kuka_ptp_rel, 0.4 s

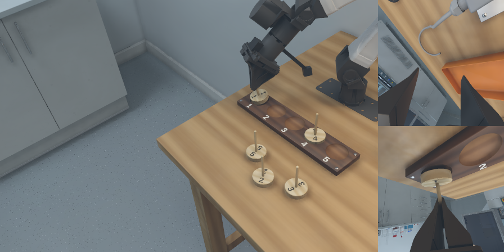R joints -47 -30 148 22 74 -16, 260 -466 65, 63 -28 -73, 42 91 1, 4. L joints -11 -25 127 45 81 36, 325 301 132, 55 -4 -83, -58 70 -42, 75. Camera 802 170 724, -33 -66 -68, -81 56 -15

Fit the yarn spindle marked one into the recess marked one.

R: PTP_REL {A1 -2.08, A2 -4.56, A3 5.81, A4 -5.84, A5 -3.24, A6 0.47}
R: GRIP(0.0)
